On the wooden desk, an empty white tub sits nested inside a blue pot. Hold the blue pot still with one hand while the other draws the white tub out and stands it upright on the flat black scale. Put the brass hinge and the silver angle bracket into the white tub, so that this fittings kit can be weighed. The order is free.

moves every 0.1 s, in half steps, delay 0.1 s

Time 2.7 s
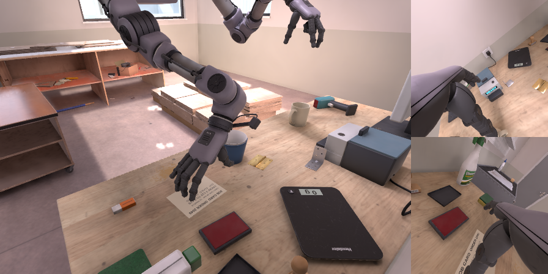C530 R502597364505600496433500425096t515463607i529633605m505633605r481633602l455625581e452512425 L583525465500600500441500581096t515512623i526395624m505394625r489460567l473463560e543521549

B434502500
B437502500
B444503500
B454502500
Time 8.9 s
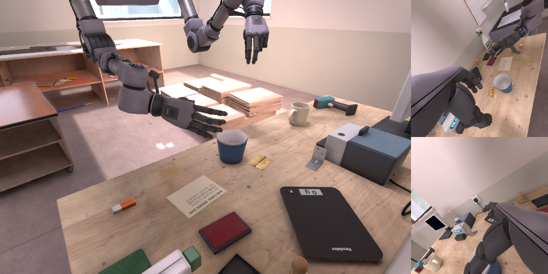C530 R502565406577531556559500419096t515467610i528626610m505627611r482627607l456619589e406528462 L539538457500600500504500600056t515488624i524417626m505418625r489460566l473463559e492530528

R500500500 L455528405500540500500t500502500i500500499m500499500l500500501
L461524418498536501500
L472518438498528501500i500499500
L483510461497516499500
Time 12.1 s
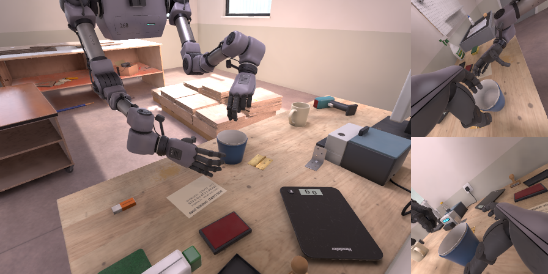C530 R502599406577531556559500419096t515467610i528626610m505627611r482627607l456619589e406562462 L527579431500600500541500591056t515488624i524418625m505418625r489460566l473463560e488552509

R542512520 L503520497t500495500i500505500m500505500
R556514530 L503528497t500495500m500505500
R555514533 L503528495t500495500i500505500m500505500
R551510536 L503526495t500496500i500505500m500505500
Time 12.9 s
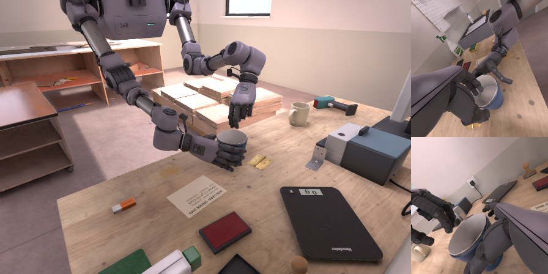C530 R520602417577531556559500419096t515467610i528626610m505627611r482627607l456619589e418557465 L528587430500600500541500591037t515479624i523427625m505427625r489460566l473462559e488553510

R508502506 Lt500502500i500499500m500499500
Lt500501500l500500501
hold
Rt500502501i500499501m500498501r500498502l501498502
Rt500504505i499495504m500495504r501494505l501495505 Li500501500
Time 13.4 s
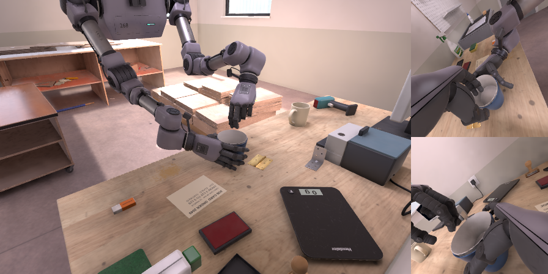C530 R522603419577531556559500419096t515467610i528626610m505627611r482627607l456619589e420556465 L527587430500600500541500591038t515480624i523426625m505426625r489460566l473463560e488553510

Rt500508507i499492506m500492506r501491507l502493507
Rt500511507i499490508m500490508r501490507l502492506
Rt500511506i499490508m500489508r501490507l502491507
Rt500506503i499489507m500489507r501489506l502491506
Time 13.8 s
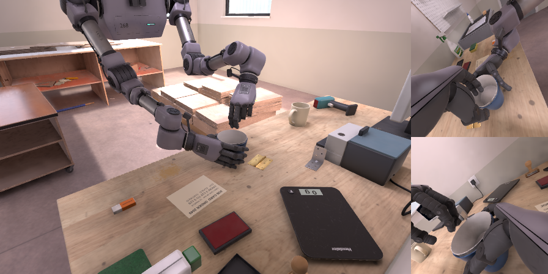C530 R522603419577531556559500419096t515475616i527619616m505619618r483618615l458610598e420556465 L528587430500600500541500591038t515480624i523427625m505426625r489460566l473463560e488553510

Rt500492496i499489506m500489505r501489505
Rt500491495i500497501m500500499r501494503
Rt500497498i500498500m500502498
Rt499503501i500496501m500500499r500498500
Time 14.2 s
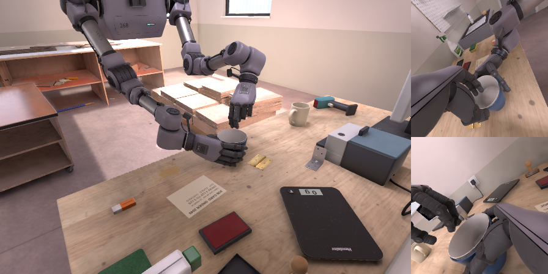C530 R522603419577531556559500419096t515476618i526607624m505607624r484606621l460601603e420556465 L528587430500600500541500591038t515480624i523427625m505426625r489460566l473463560e488553510

Rt499505502i500495502m500497501r500497500l500498501
Rt500499499i500502499m500501500r500499500l500501499
Rt500501500i500504499m500499502r500499500l500499501
Rt500504502m500498502
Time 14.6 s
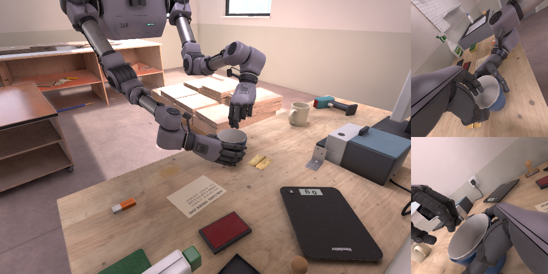C530 R522603419577531556559500419096t515479619i526605624m505608623r484603622l461600604e420556465 L528587430500600500541500591038t515480624i523427625m505426625r489460566l473463560e488553510

Rt500509505m500496502l500499501
Rt500510505m500495501l500499501
Rt500505502i500499500m500499500r500499500
Rt500504501i500496502r500498500l500498501 Lt500499500i500501500
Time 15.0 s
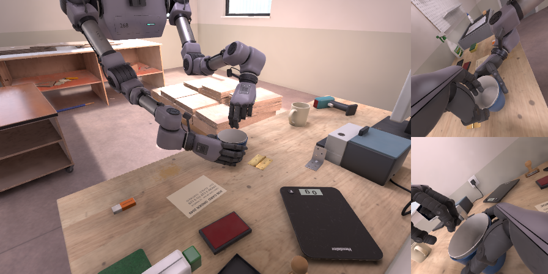C530 R522603419577531556559500419096t515485622i526609623m505605626r484603622l461600604e420556465 L527587430500600500541500591038t515480624i523427625m505426625r489460566l473463560e488553510

Rt500507501i499492503m500499500 L500514506t500496500i500505500m500504500
Rt500510502i499491503 L499530511
L500538513t500496500i500505500m500504500
Rt501512504i499492503 L500532506t500496500i500505500m500504500
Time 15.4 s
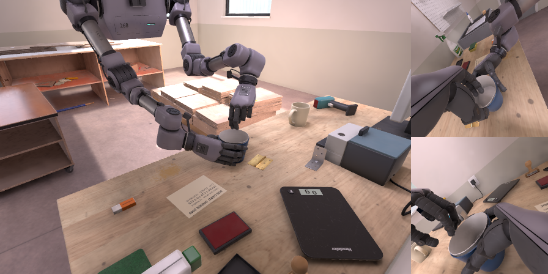C530 R522603419577531556559500419096t514485621i526609623m505604625r484601622l461598605e420556465 L527590431500600500541500591032t515477624i522431625m505429625r489460566l473463560e488554511

Rm500498500 L501520502i500505500m500504500
Rt501510503 Lt500496500i500505500m500504500
Lt500496500i499505500m500504500
Lt500496500i499505500m500504500
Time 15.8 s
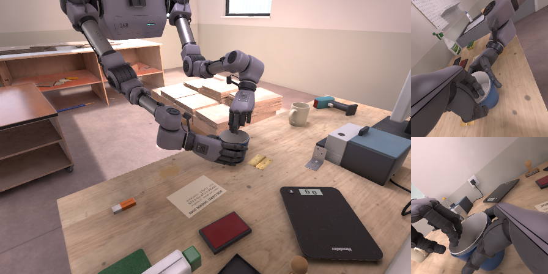C530 R522603419577531556559500419096t515486621i527611622m505604625r484601622l461598605e420556465 L527594432500600500541500591022t515473624i522437625m505434625r489460566l473463560e488555513

Lt500496500i499506500m500504500
Lt500496500i499506500m500504500
Lt500496500i500501499m500504500
Rt501514505m500499500 Lt500496500i500500499m500504500
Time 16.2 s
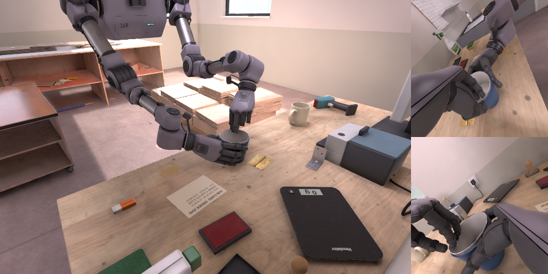C530 R522603419577531556559500419096t515483619i527611622m505603625r484601622l461598605e420556465 L527594432500600500541500591012t515468624i521442626m505439625r489460566l473463560e488555513

Lt500496500m500504500
Lt500496500m500504500
Lt500496500m500505500
Lt500496500m500505500
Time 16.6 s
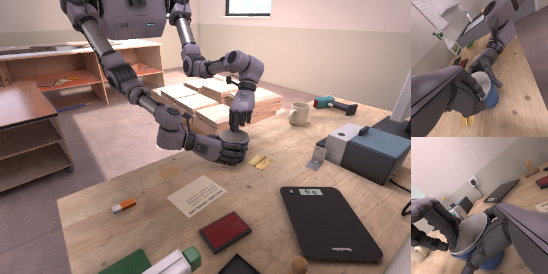C530 R522603419577531556559500419096t515484620i527611622m505604625r484601622l461598605e420556465 L527594432500600500541500591005t515463624i521441625m505444625r489460566l473463560e488555513

L500500500t500496500m500499500
Lt500498500i500502500m500502499
Lt501493497i500504498m500505497r500500499l500500498
Lt501488495i499507498m500509496r500500497
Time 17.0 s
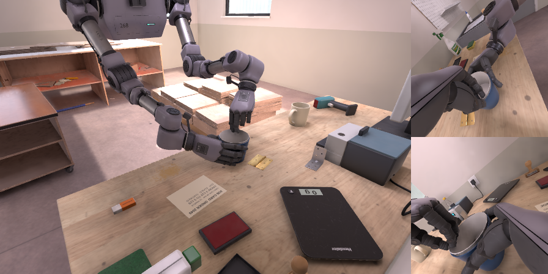C530 R522603419577531556559500419096t515484620i527611622m505604625r484601622l461598605e420556465 L527594432500600500541500591001t515460625i521442626m505445626r489460566l473463560e488555513

Lt501486494i499508497m500509496l500500497
Lr500500497
Lr500500497l500500498
Rt502515505 L500492500496500501500l500500498
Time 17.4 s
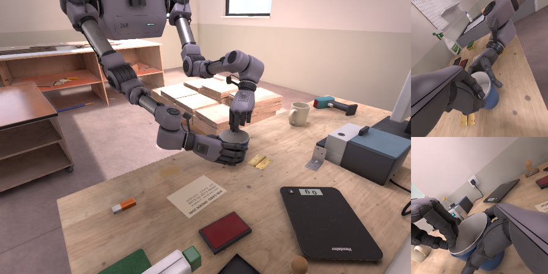C530 R522603419577531556559500419096t515484620i527611622m505604625r484601622l461598605e420556465 L527594432500600500541500591000t515458624i521443625m505446625r489460562l473462557e488555513

L501482502492500502500r500500497l500500498
L501472502489500506500
L503466503485500507500r500499497l500499498
L503460503483500507500
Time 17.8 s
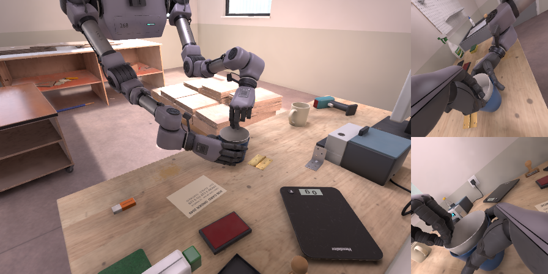C530 R522603419577531556559500419096t515483620i527611622m505604625r484601622l461598605e420556465 L527590432498600494541507591000t515458624i521444625m505447625r489460559l473462554e488556514

L501458504482500510500
L501448502480500511500r500499499l500499498
L503436503480500509500
L503440501483500507500
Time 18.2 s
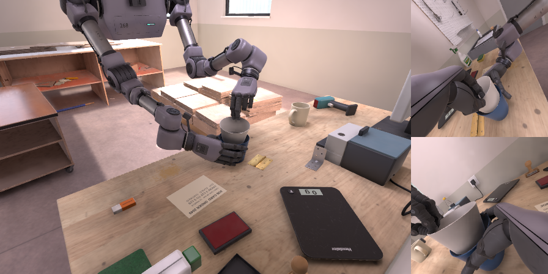C530 R522603419577531556559500419096t515483620i527611622m505604625r484601622l461598605e420556465 L527580432491598481540521589000t515458623i521443625m505447625r488458557l473461552e491558518

L501454502487500506500r500499499l500499499
L500474500
hold
hold
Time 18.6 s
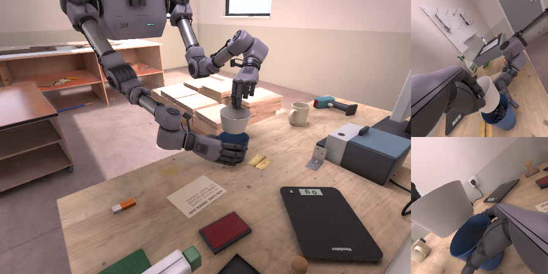C530 R522603419577531556559500419096t515483620i527611622m505604625r484601622l461598605e420556465 L528572432489596474539529587000t515458623i521443625m505447625r488457556l472460551e493559521

L500500500
Rt502514506i499491503m501500500 L503498501
Rt501505503i499497501 L515496508498496501500
R499500498t500499499i500500501 L535492516498490501500
R497500499t500499498i500502499m500501500r500501500l500501500 L559494527499484498500
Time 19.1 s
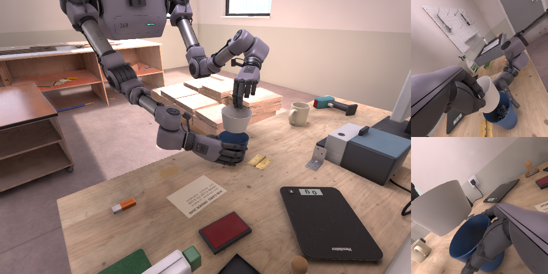C530 R522603418577531556559500419096t515483620i526610622m505604625r484601622l461598605e420556465 L530571433489596473537530588000t515458623i521443625m505447625r488457556l472460551e494559521

R497498499t500500499m500502500r500502500 L581500537499480496500
R497498499t500499499i500502499l500501499 L596512543497478497500
Rt500497498i500503498m500502499r500503500l499503498 L601524547497476497500
R497500499t500490495i501506496m500507497r499507498l498507496 L599534546497476499500
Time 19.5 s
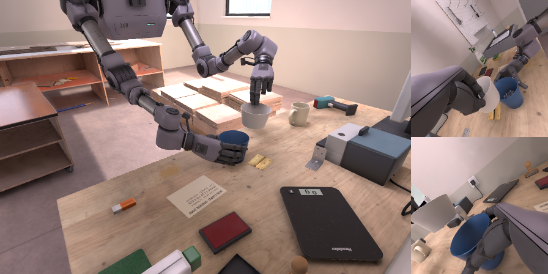C530 R521603418577531556559500419096t515481618i527613621m505606625r484603622l461597606e419556466 L547572441494595470525530592000t515458623i521443625m505447625r488457556l472460551e503559529

R497500497t501487493i501511492m500512493r499512495l497514491 L594540543497476497500
R497500497t501487492i501511491m500517489r499514492l496516489 L586548540499478496500
R497500497t500491494i501508493m500511492r499513491l496516487 L577552536499480496500
R484496490t500494496m500509493r499512491 L557544526499484498500
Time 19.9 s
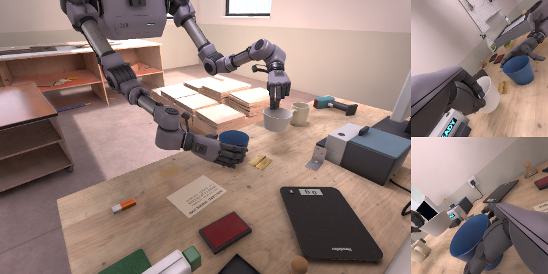C530 R521602418577531556559500419096t515467610i528624612m505621616r483617615l458611597e419556465 L566581449501595469510531595000t515458623i521443625m505447625r488457556l472460551e512558540

R470490478m500505496 L535532516499490498500
R454486467l499503497 L517518507
R445482461t500499499
R438476465
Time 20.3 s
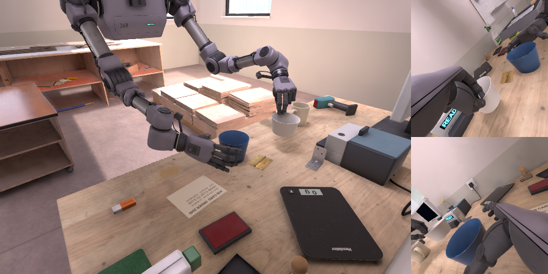C530 R514600413577531556559500419096t515463607i528627610m505627611r482627608l456620589e415559465 L573587453504595469505531595000t515458623i521443625m505447625r488457556l472460551e515558543

R435470475t500501500
R427458490
R417446503t500502502
R412434520t500502502 L500500500
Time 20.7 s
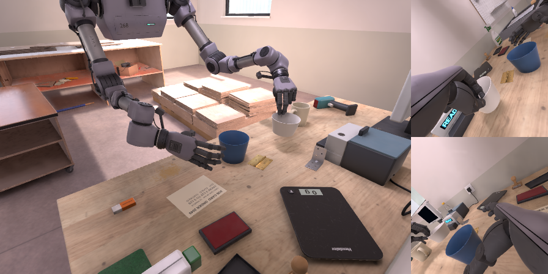C530 R500593409577531556559500419096t515464608i528627610m505628611r482627608l456620588e405564467 L573587452504595469505531595000t515458623i521443625m505447625r488457556l472460551e515558543

R407428530t500502502
R408426534
R408426534t500501500 Lt502488496m500508496
R412428533
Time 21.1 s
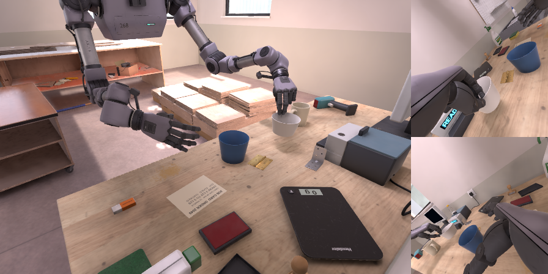C530 R481578415577532555559500419096t515466610i528627610m505628611r482627608l456620588e389572476 L573587452504595469505531595000t515458623i521443625m505447625r488457556l472460551e515558543

R421438529
R442452521
R459466515
R480482509
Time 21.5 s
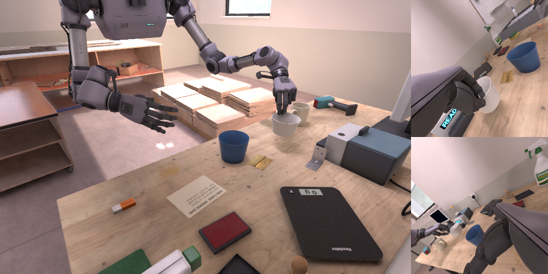C530 R466567420577532556559500419096t515466609i528627610m505628611r482627608l456620588e371573479 L573587452504595469505531595000t515458624i521443625m505447625r488457556l472460551e515558543

hold
hold
R501500497
hold
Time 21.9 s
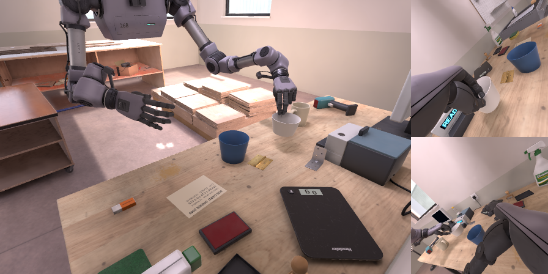C530 R464565421577531556559500419096t515466609i528627610m505628611r482627608l456620588e367573478 L573587452504595469505531595000t515458624i521443625m505447625r488457556l472460551e515558543

hold
B502499500
B508497498
B517492496
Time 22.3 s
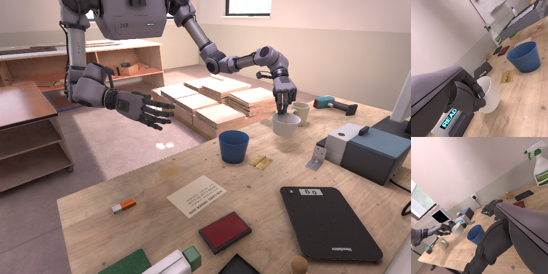C530 R464565420577531556559500419096t515466609i528627610m505628611r482627608l456620588e367573478 L573587452504595469505531595000t515458624i521443625m505447625r488457556l472460551e515558543

B528487493
B539482491
B548478488
B554475487
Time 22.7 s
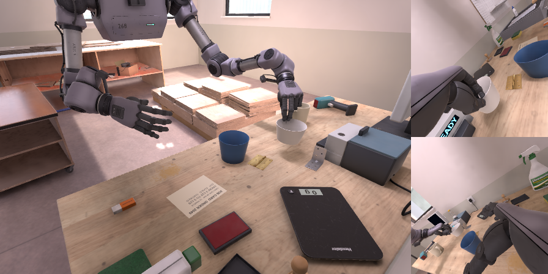C530 R464565406578531555557500418096t515466609i528627610m505628611r482627608l456620588e368573468 L574587435503595469507531595000t515458624i521443625m505447625r488457556l472460551e517558530

B559473486
B562471485
B562471484
B561471485
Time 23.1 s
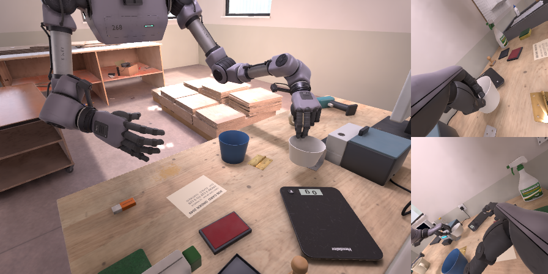C530 R464565377580531551554500416096t515466609i528627610m505628611r482627608l456620588e370573444 L575587401502595468511531594000t515458624i521443625m505447625r488457556l472460551e522558500

B560472485
B555475487
B549477488
B540482490
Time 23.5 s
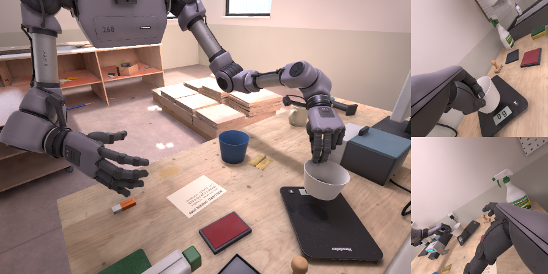C530 R462565349582531548550500414096t515466609i528627610m505628611r482627608l456620588e371573419 L574587369501595468515531594000t515458624i521443625m505447625r488457556l472460551e525558469

B530486493
B520491495
hold
hold
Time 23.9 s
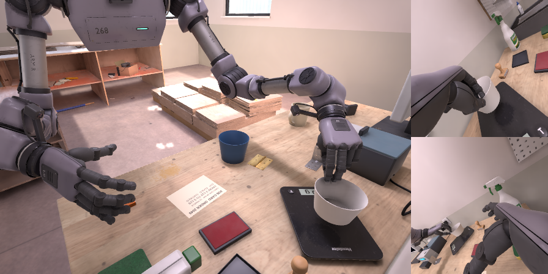C530 R461565335583531546549500413096t515466609i528627610m505628611r482627608l456620588e371573405 L573587353500595468516531594000t515458624i521443625m505447625r488457556l472460551e526558451

hold
hold
hold
Lt501489495
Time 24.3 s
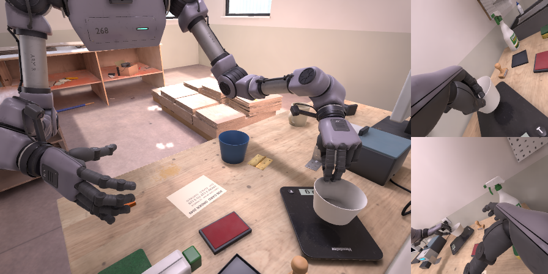C530 R461565336583531546549500413096t515466609i528627610m505628611r482627608l456620588e371573405 L573587354500595468516531594000t515458624i521443625m505447625r488457556l472460551e526558451

hold
hold
hold
hold
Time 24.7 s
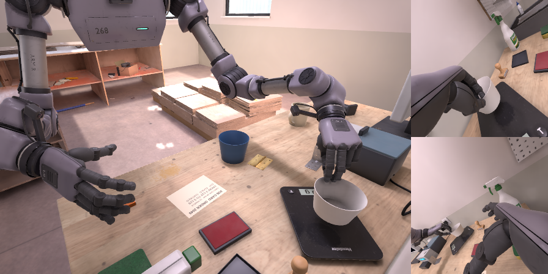C530 R461565336583531546549500413096t515466609i528627610m505628611r482627608l456620588e371573405 L573587354500595468516531594000t515458623i521443625m505447625r488457556l472460551e526558451

L502518499
L504536498
L504546498
L504540498
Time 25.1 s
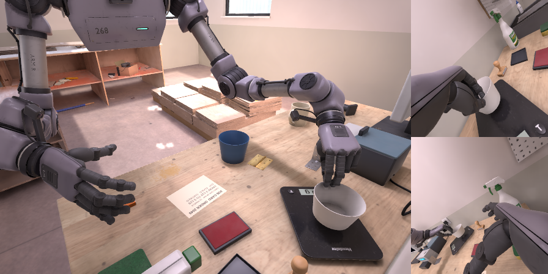C530 R461565336583531546549500413096t515466609i528627610m505628611r482627608l456620588e371573405 L573592353500595469516531594000t515458623i521443625m505447625r488457556l472460551e526558451

L504532498
L502522499
L500512500
L500504500502500499500
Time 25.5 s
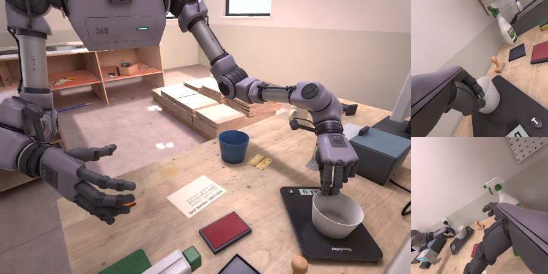C530 R461565336583531546549500413096t515466609i528627610m505628611r482627608l456620588e371573405 L574598353500595468516531594000t515458623i521443625m505447625r488457556l472460551e525557449

hold
hold
Lt500492497i500505498m500506497
L500498500t500497499i500502499m500502499
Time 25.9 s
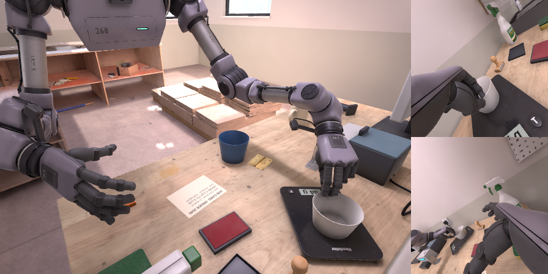C530 R461565336583531546549500413096t515466609i528627610m505628611r482627608l456620588e371573405 L574598353500595469517531594000t515458623i521443625m505447625r488457556l472460551e525557449

Lt500501500i500499500m500499500
L500494500
L500480500i500499500m500499500
L501462502t500501500i500499500m500499500
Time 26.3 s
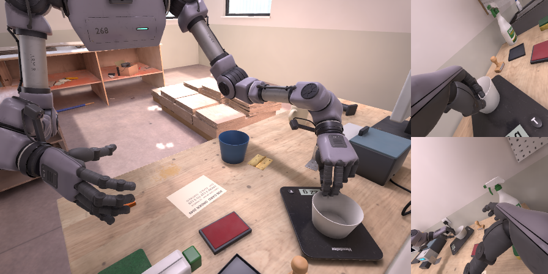C530 R461565336583531546549500413096t515466609i528627610m505628611r482627608l456620588e371573405 L574597353500595469517530594001t515460623i521442625m505445626r488457556l472460551e525557449

L504442514500502496500t500503500i500497500m500497500
L507426530500506491500t500508500i501494500m500492499r500501503l500501502
L517430565501514482500t500512500i501490500m500489499r500501505l500501504
L524444595499522474500t500513501i501489501m500488500r500501506l500501504
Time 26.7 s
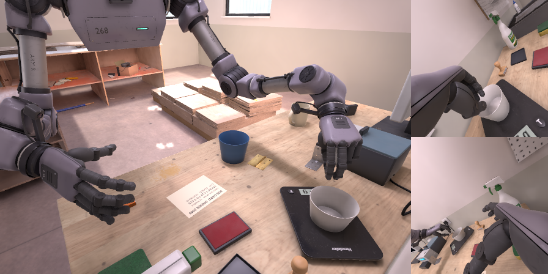C530 R461565336583531546549500413096t515466609i528627610m505628611r482627608l456620588e371573405 L575584357504595469520530593012t515465623i522437625m505440625r488458557l472461552e527558453

L531464618501528469500t500511501i501490501m500490501r500501506l500501505
L531480624502530466500i500495500r500501505l500501504
L533498624502530466500t500504500m500497500l500501504
L533514624500530467500i500501500
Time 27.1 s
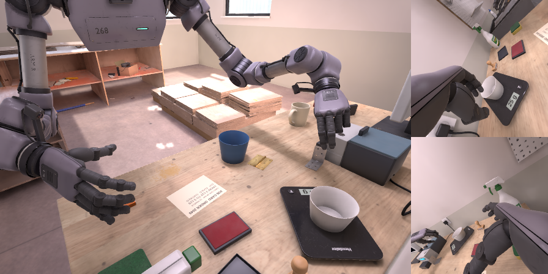C530 R461565336583531546549500413096t515466609i528627610m505628611r482627608l456620588e371573405 L581577381520592467544521587035t515478624i523427625m505428626r489460565l473462558e537555476

L532530622500528467500r500500501
L531542618500526467500
L527552605502524471500
L524556590502522475500
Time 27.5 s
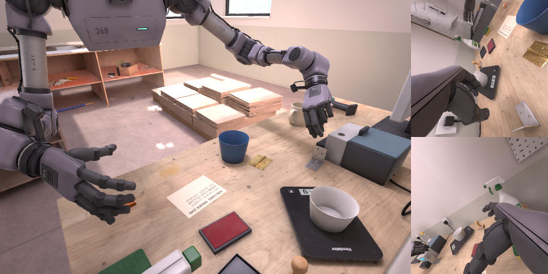C530 R461565336583531546549500413096t515466609i528627610m505628611r482627608l456620588e371573405 L588584405535586462564508577037t515479624i523427626m505427625r489460566l473462560e546539506

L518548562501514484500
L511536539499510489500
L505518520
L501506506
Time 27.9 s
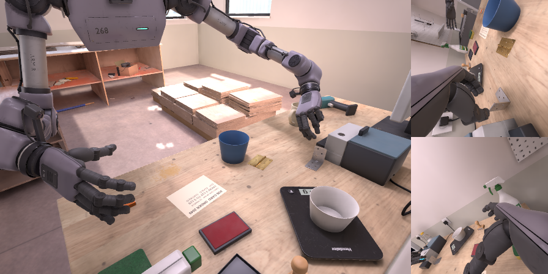C530 R461565336583531546549500413096t515466609i528627610m505628611r482627608l456620588e371573405 L592593416540582459571501570037t515479624i523428626m505427625r489460566l473462560e548529516

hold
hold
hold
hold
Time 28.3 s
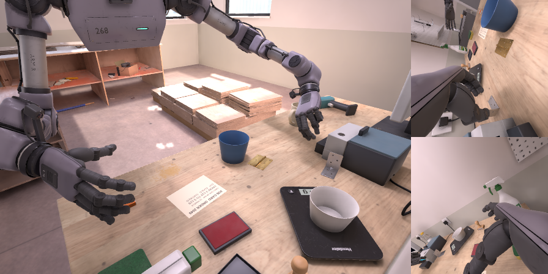C530 R461565336583531546549500413096t515466609i528627610m505628611r482627608l456620588e371573405 L592593417540582459571500570037t515479624i523428626m505427625r489460566l473462560e548528516

hold
hold
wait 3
L504496480510492498500
L511494462520482495500
